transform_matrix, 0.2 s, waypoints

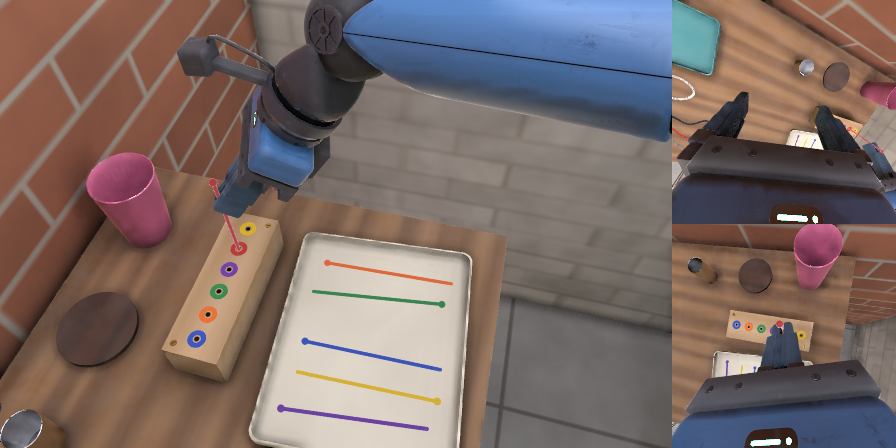R 659 156 136, 25 51 -82, 89 -45 -1, 3. L 480 409 199, 24 6 -97, 82 -55 18, 94. Camera 297 212 556, 54 -25 -80, -48 -88 -5
right matrix: 0.370 0.895 0.251 0.659 0.732 -0.447 0.514 0.156 0.572 -0.006 -0.820 0.136; gripper: 0.003
left matrix: 0.519 0.819 0.245 0.480 0.836 -0.546 0.055 0.409 0.179 0.176 -0.968 0.199; gripper: 0.094

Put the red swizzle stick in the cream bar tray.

right matrix: 0.363 0.895 0.261 0.659 0.732 -0.447 0.514 0.155 0.576 0.004 -0.817 0.174; gripper: 0.000
